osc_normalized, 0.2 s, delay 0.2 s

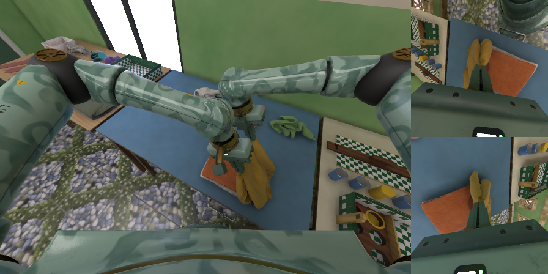R 426 -168 965, -23 -43 -87, -37 -79 49, 2. L 305 -107 969, -20 -43 -88, 37 80 -48, 2. Base. Head 0 54. Camera 136 -1 1372, 58 0 -81, 0 -100 0

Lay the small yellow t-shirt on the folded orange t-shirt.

[0.045, 0.095, -0.064, -0.002, -0.008, 0.012, 1.00, 0.046, 0.096, -0.066, 0.000, 0.000, 0.000, 0.92, 0.000, 0.000, 0.000, 0.000, 0.000]
